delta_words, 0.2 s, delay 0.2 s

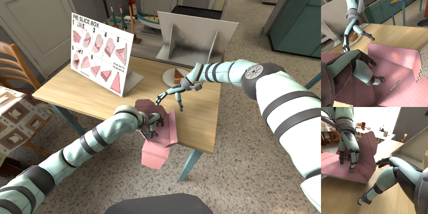R 47 520 399, -17 82 -55, -97 -5 22, 81, tips 13 -17 100, 18 96 101, 3 96 102. L 3 543 297, 30 94 -16, -46 0 -89, 25, tips 12 -13 104, 13 -66 106, 5 -37 62. Base. Head -6 45. Camera 557, 1 79 61, 100 -1 0

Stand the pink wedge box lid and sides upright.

R left 5 down 11 near 17 tipaway 0 close 8t500517504i500494502m500482503 L left 1 down 9 near 1 tipaway 0 open 2t494501500i500499501m500501500 B500500500
